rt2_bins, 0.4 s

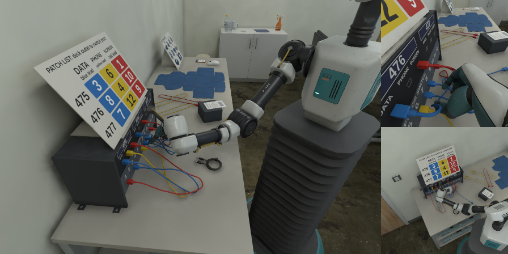R 551 -420 119, 41 -46 -79, -79 -61 -5, 17, tips 18 23 124, 15 67 125, 7 43 72, -10 40 66, -22 40 59. Base. Camera 865 234 683, -50 -64 -58, -79 61 0

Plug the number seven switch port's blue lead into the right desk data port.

0 110 149 141 135 165 160 220 125 132 128 128 128 128 128 128 129 128 128 128 129 127 129 128 128 128
